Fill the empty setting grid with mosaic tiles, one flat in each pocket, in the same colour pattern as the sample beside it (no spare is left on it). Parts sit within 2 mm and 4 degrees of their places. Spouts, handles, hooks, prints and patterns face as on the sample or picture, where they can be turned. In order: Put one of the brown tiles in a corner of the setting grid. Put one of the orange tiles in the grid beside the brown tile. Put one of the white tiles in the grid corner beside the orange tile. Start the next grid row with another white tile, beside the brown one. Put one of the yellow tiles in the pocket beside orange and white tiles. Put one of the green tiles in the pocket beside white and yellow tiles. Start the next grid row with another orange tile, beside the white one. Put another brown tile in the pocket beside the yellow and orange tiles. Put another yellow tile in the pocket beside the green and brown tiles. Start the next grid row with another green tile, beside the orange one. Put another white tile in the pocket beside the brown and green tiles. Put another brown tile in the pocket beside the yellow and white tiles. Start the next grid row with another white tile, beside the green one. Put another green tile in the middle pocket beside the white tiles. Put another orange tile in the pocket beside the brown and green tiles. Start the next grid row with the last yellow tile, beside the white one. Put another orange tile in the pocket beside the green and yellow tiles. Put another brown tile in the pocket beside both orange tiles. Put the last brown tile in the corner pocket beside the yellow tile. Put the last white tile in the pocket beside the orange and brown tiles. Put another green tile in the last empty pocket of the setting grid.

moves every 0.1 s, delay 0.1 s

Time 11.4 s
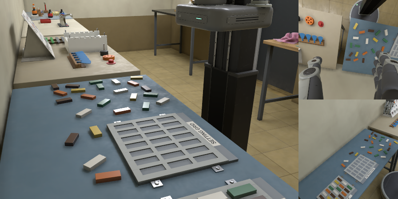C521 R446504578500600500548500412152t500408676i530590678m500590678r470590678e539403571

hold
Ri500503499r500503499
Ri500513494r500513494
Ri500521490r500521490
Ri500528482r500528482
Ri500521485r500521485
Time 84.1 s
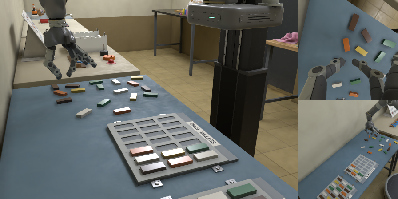C521 R418585529502600501572498569021t500477676i530625657m500521678r470624657e492451538

R471511541500512501500
R474513537500512501500
R478513531500511501500
R484514522500509501500
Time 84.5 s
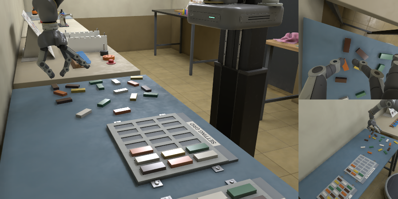C521 R404591547502600501585498553021t500477676i530625657m500521678r470624657e484465547

R489513514500507500500
R494510508
R498506503500501501500
R500503501500501501500
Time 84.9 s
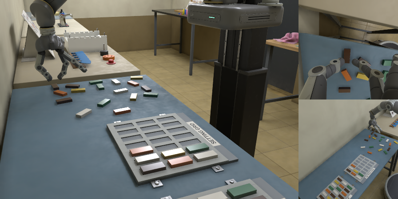C521 R401596552502600500588498548021t500477676i530625657m500521678r470624657e482471550

hold
R500501500
hold
hold
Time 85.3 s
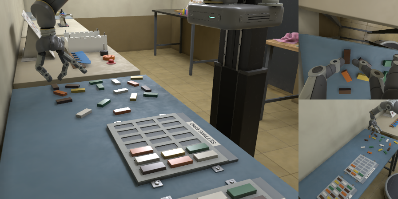C521 R401596552502600500588498547021t500477676i530625657m500521678r470624657e482471549

hold
R500506500t500505500m500495500
R500512499
R500513499t500505500m500495500
R499509500t500505500m500495500
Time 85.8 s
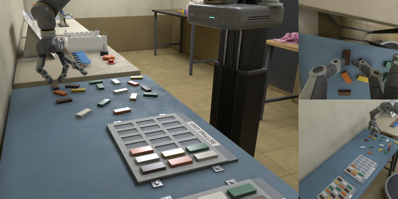C521 R401599551502600501588498547014t500480676i530625657m500517678r470624657e481474549

R500505500t500505500m500495500
R501502500t500505500m500495500
Rt500505500m500495500
Rt500505500m500495500
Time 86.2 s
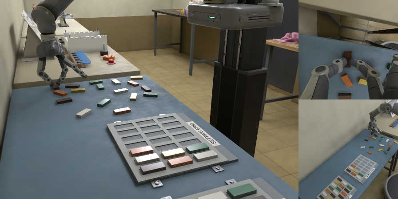C521 R401601551502600501588498547005t500485676i530625657m500513678r470624657e481475549

Rt500505500m500499500
Rt500501499m500496498
Rt500504498i500497502m500492496r500496503
R500501500t500506496i500493506m500487494r500493506
R500499500i500493506r500493506
